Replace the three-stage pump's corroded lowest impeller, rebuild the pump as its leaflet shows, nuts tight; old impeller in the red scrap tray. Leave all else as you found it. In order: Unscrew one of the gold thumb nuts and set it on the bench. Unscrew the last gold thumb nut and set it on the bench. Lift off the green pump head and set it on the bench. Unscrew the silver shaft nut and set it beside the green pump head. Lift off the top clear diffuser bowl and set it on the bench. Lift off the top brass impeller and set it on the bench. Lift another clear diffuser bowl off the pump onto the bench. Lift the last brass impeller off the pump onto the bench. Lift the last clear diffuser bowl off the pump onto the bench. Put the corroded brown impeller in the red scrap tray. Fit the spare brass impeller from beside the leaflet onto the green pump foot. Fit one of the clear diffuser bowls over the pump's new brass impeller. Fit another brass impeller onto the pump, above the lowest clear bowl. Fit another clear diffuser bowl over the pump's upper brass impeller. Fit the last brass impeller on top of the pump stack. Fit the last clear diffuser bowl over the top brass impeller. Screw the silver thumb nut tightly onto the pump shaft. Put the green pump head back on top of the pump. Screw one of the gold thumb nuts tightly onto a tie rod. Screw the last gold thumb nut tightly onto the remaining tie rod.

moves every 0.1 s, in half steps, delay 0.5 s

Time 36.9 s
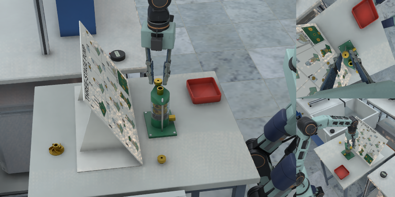C538 R503726557500600500594500467030e586627565

hold
hold
hold
R502500499500460500500
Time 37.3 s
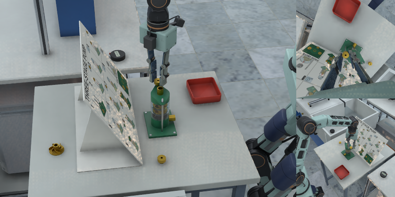C538 R503726557500600500579500439025e586628563

R502500499500420500500
R502500499500402500500
R502500499498396501500
R502500499498390501500
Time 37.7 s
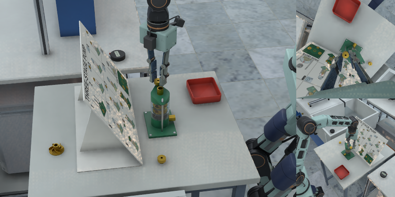C538 R503726557500600500579500439024e586628563

R502500499498390501500
R502498499498390501500
R500498500497392499500
R500498500499390498500
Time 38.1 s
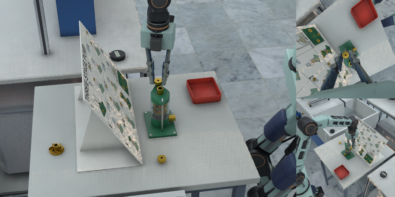C538 R503726557500600500600500503024e585627567

R502498499498390501500
R501498497498392501500
R501498497499390498500
R499498498499390498500
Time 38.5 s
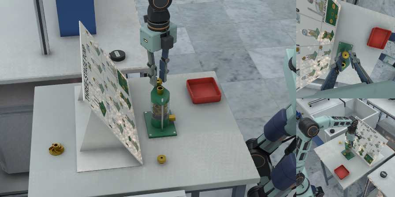C538 R503726557500600500565500576024e584626572

R501498497497392499500
R501498497497392499500
R501498497497392499500
R501498497497392499500
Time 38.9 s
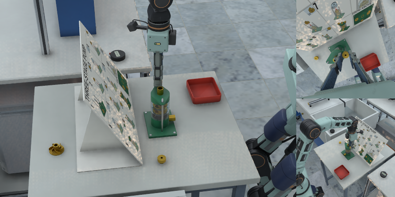C538 R503726557500600500487500599024e584626577

R501498497499390498500
R501498497499392498500
R501498497499392498500e494502515
R501498497499390498500
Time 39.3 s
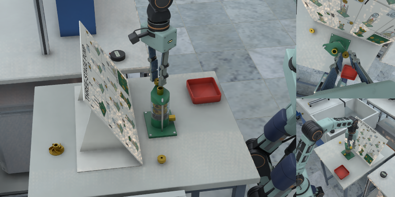C538 R503726557500600500419499558024e583626581

R501498497499392498500
R501498497499390498500
R501498497499392498500
R501498497499400498500
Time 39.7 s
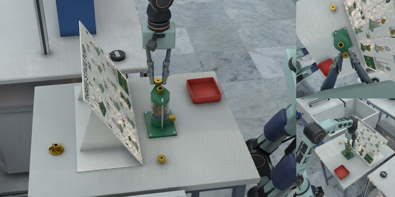C538 R503726557500600500402500479024e582627585

R501498497499414498510
R501498497500448500505
hold
hold
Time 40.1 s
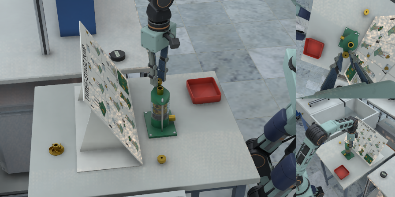C538 R503726557500600500449500414024e580628590

R498500501499508498500
R500500500500540500500
R500502500500576500500
R500500500500596500500
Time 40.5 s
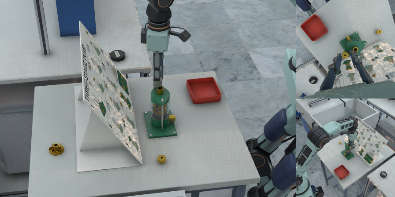C538 R503726556500600501488500401030e579629592

R499500503500606500500
R501500502500608500500
R502500499500610500500
R499500498500608500500
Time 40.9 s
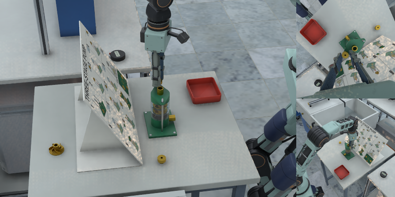C538 R503726556500600500459500409029e580628591

R500500500502608499500
R500500500502608499500
R500500500501608502500
R500500500501608502500
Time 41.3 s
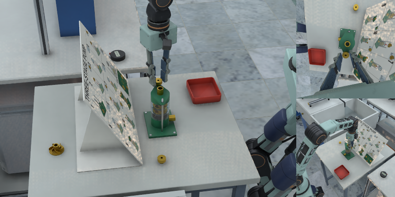C538 R503726557500600500405500468029e581627586

R500500500500610500500
R500500500500610500500
R500500500500608500500
R500500500500608500500
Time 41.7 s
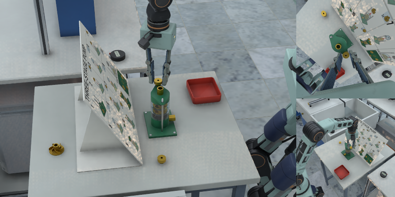C538 R503726557500600500412500547029e583626581

R500500500500610500500
R501500502502610499500
R501500502502610499500
R500500500500608500500
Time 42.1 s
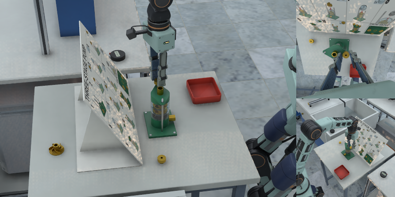C538 R503726556500600500474500597029e584626577

R500500500500608500500
R500500500500608500500
R500500500500608500500
R500500500500608500500
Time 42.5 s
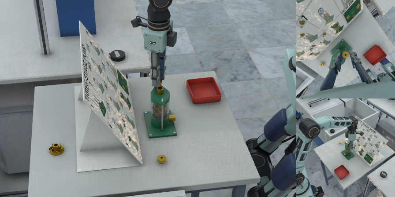C538 R503726557500600500555500584029e585626572

R500500500502608499500
R500502500502600499500
R500502500501586502500
R500500500501550502500
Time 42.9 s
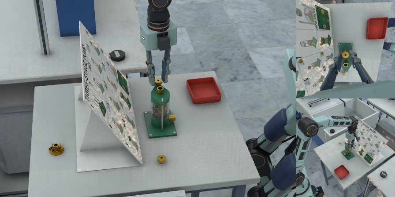C538 R503726557500600500599500517029e585626568

R500498500500516500500
hold
R498500501500500500484
hold
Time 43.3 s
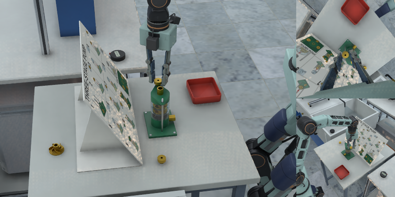C538 R503726557500600500584500445029e586627564

hold
hold
hold
hold
